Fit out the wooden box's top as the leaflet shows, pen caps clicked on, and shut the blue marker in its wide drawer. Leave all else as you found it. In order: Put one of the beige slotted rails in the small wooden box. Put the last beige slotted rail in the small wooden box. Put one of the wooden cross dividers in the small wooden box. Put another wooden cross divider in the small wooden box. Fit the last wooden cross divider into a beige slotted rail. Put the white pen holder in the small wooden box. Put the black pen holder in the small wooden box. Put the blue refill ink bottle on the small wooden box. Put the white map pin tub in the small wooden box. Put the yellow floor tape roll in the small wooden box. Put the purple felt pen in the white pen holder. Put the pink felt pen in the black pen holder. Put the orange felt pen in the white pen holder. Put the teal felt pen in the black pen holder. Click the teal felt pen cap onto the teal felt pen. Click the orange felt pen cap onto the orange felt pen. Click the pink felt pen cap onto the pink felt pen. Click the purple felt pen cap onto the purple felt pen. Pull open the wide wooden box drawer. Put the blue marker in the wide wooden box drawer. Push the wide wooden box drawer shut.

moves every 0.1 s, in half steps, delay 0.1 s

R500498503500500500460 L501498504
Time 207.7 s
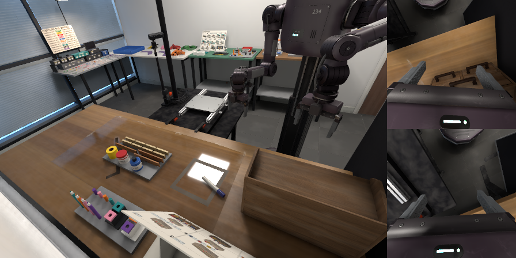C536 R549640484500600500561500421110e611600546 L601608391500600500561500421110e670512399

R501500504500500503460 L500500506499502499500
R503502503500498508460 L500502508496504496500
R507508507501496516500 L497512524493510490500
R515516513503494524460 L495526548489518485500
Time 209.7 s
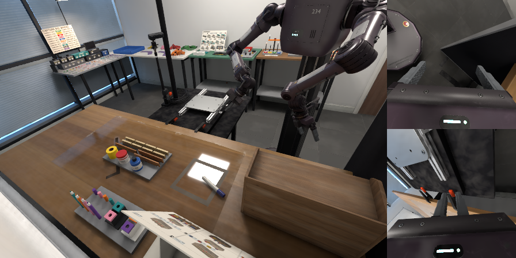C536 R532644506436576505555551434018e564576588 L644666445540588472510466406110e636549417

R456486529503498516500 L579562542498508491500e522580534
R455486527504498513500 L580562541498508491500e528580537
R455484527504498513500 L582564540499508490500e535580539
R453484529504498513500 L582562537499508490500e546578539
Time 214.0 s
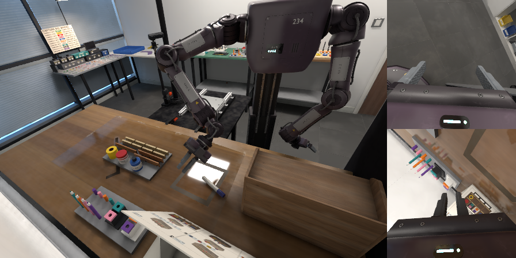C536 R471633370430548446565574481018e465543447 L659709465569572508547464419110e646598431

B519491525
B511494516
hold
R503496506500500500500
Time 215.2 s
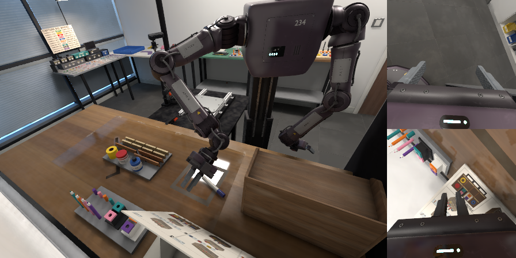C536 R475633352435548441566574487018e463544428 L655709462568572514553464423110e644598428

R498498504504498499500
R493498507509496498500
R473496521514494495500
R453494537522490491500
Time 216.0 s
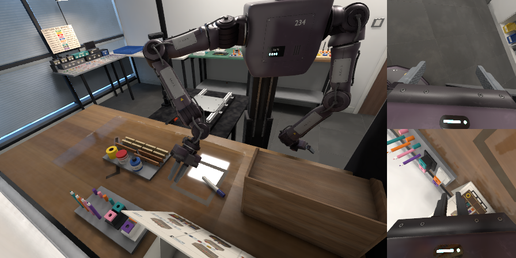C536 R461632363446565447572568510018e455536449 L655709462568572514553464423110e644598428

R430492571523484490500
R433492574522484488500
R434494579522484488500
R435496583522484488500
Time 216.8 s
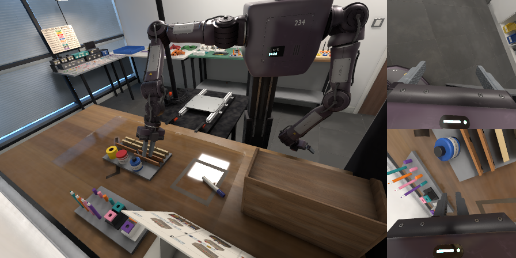C536 R430630397471588462574546549018e457524484 L655709462568572514553464423110e644598428

R450506594519480485500
R454508593518480487500
R460512596516480485500
R464518597516478482500
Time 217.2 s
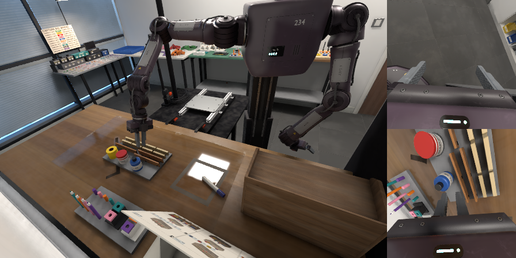C536 R418632417486595472570530565018e459521489 L655709462568572514553464423110e644598428

R470526598516478482500
R476534592516478482500
R486544580515478481500
R497550562512480484500
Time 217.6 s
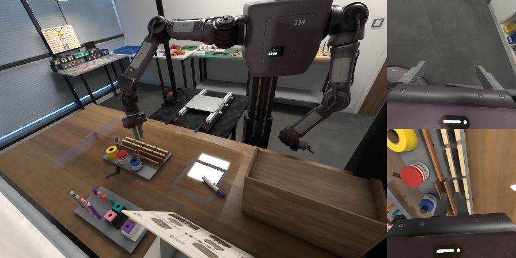C536 R411638438503598483560512579018e457521484 L655709462568572514553464423110e644598428

R502542536509486489500
R505528514505492493500
R505512506
R504502504
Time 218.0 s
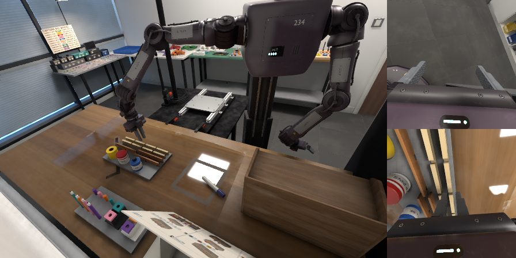C536 R410648446515598491551500586018e454526474 L655709462568572514553464423110e645598428

hold
L501500501
hold
hold
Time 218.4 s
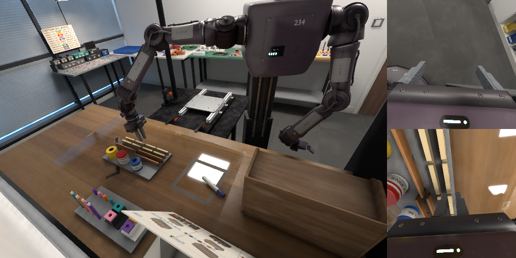C536 R410648447515598491551500586018e454526474 L655709462568572514553464423110e645598428

hold
R503498500
hold
R503498500
hold
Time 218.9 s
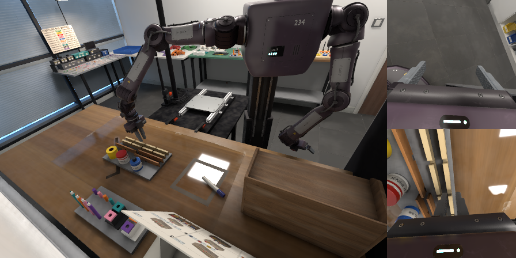C536 R410648447515598491551500586018e454526473 L655709462568572514553464423110e644598428

hold
R504502496500498500500
R508508490
R510520491
R510530491501498501500
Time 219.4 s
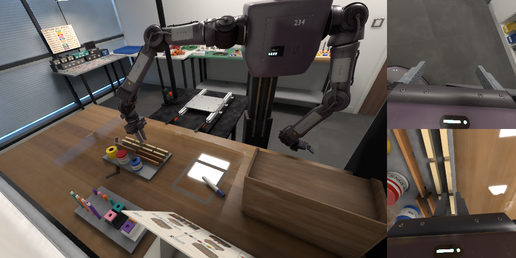C536 R411650445515598491550500586018e454527472 L655709462568572514553464423110e644598428

R509530492
R507524499500500500500
R506516503
R504508502
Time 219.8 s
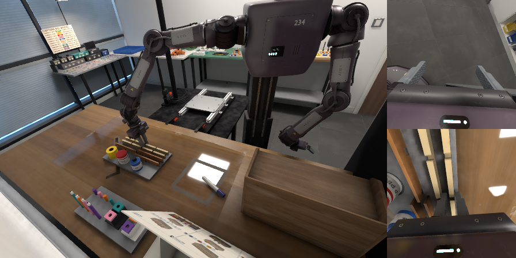C536 R412657444515599492550500587018e454530468 L655709462568572514553464423110e644598428

hold
R504498502
R503498500500500500482
R503498500
hold
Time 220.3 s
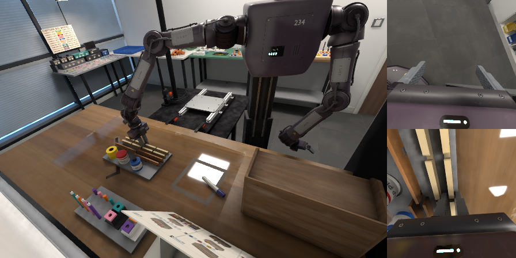C536 R412658443515598492550500587018e454531467 L655709462568572514553464423110e645598428

hold
hold
hold
hold
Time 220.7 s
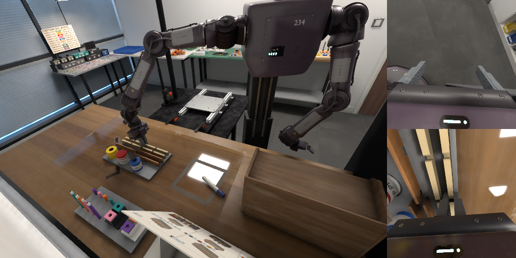C536 R413658444515598492550500587010e454531467 L655709462568572514553464423110e645598428

hold
hold
hold
R503496503
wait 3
R503484503
R503468503
R504442502
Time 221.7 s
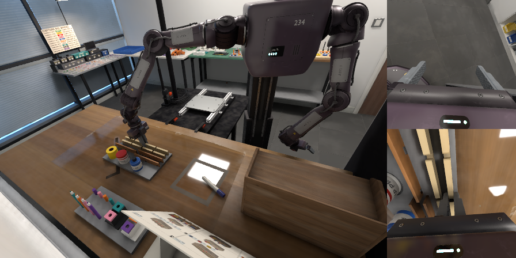C536 R413656444515599492550500587010e454530468 L655709462568572514553464423110e645598428

R516422499
R547424495
R580438490
R597452485
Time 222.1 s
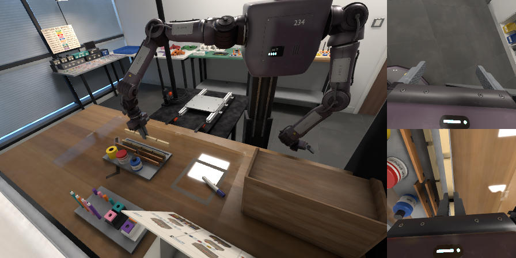C536 R419641443515599492550500587010e456522480 L655709462568572514553464423110e644598428

R601460481
R603466477e520484544
R602468475e519490539
R602470475
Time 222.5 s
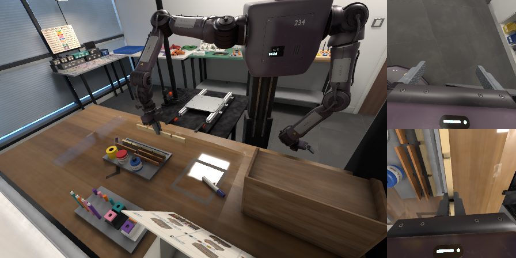C536 R441632438514599492550500587010e461515492 L655709462568572514553464423110e645598428

R603470474
R603470471
R602472470
R601472465e496510498
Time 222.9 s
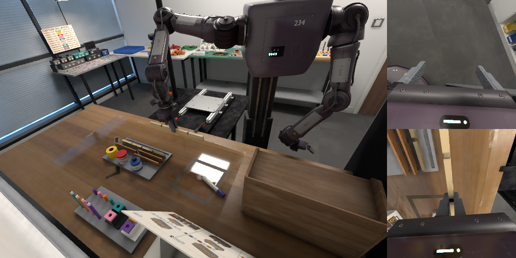C536 R464626432515599492550500587010e464513497 L655709462568572514553464423110e645598428

R598472462e489516488
R597472461e483516475
R596472460e478520461
R596470457e474530448
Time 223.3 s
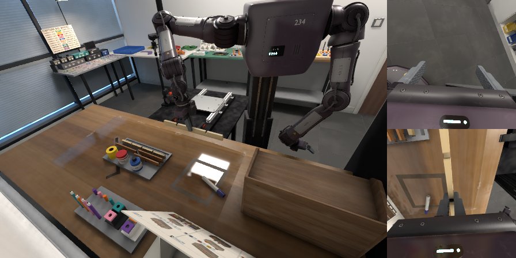C536 R485620423515599492550500587010e461516494 L655709462568572514553464423110e644598428

R594470452
R593470448
R591470445
R587470441
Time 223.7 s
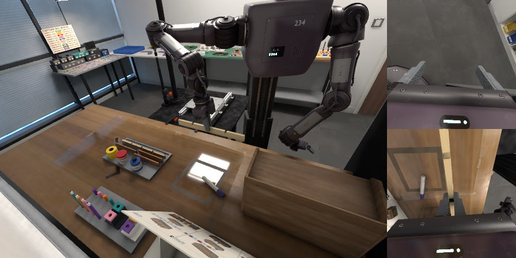C536 R505614412515599492550500587010e455523478 L655709462568572514553464423110e645598428

R584470438
R580470433
R577470430e522518369
R572470424e535492371
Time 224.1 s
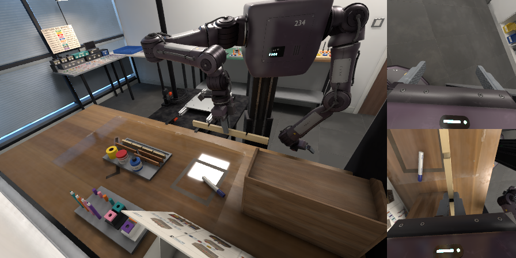C536 R523607397515598492550500587010e454531450 L655709462568572514553464423110e645598428

R566472418e540474386
R560472414e546460399
R554474411e551448411
R547480409e556442422
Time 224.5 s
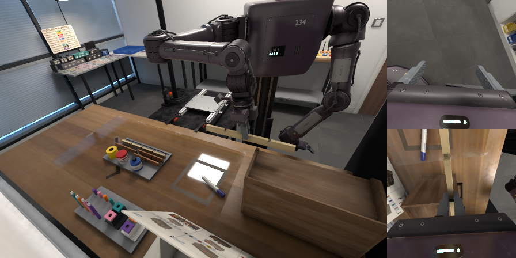C536 R537602378515599492550499587010e463527424 L655709462568572514553464423110e644598428

R543486407497502500500e562444431
R540496413e561466439
R541506426
R535512452
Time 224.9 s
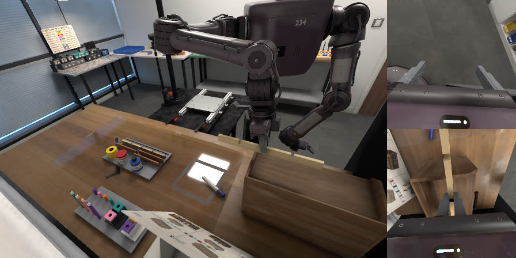C536 R546600358515599491551500586010e476516408 L655709462568572514553464423110e644598428

R525510477
R512506495
hold
R500498503
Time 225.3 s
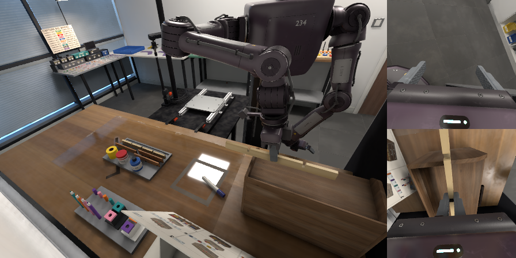C536 R551602352515598491551500586010e483517402 L655709462568572514553464423110e645598428

hold
hold
R513500496
R527500489501500501500
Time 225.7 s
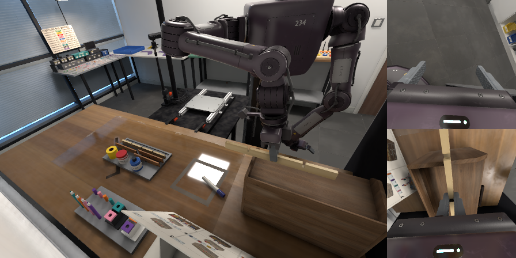C536 R551602352515598491551500586010e483517402 L655709462568572514553464423110e645598428

R551500476
R570500464500498503500
R581502459500498503500
R578502461501500501500e591500461
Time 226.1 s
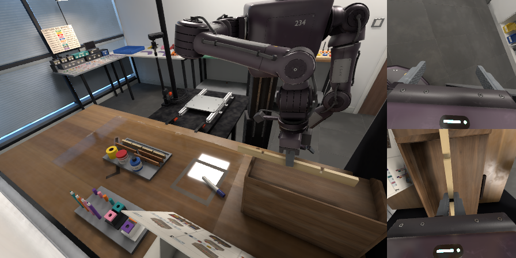C536 R563603346513599492550500587010e494517395 L655709462568572514553464423110e645598428

R555502474501500501500e565496476
R529504487
R509508498
R499512501
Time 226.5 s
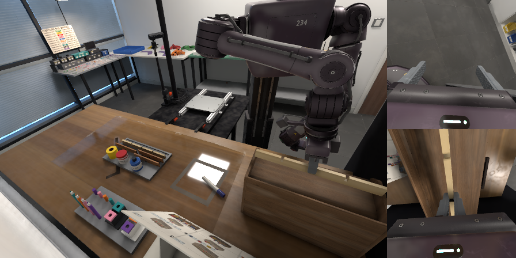C536 R574604340512599493550500587010e508517389 L655709462568572514553465423110e644598428

R500510500
R504506499
R503506500499500499500
R503510503497500497500
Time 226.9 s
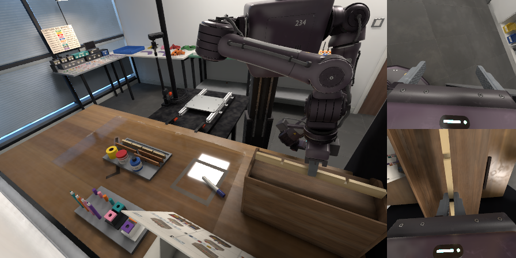C536 R574606340513599493550500587010e509519389 L655709462568572514553464423110e644598428

R501520504497500497500
R500530503
R499532501
R501526501499500499500
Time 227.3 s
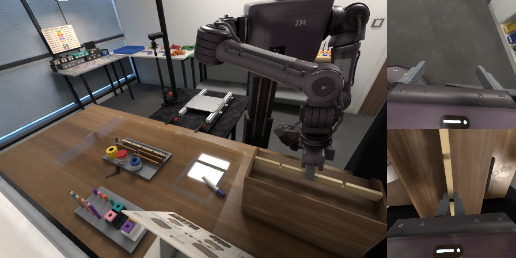C536 R574612340514599492550500587010e508522389 L655709462568572514553464423110e644598428

R500516503
R501508504
R500502503
hold
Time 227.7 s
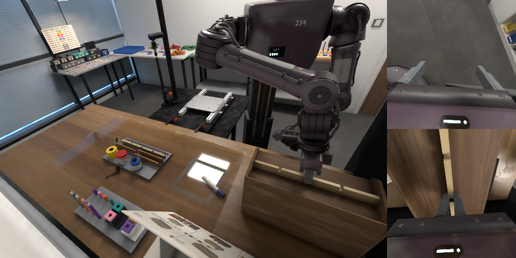C536 R574615340515599491550500587010e508524389 L655709462568572514553464423110e644598428

hold
R500500503500500500510
R500500503500500500509
hold
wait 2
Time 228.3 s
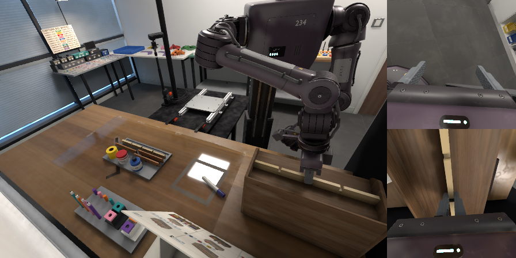C536 R574615340515599491550500587018e508524389 L655709462568572514553464423110e644598428

hold
R498490504
R497478506
R490456507
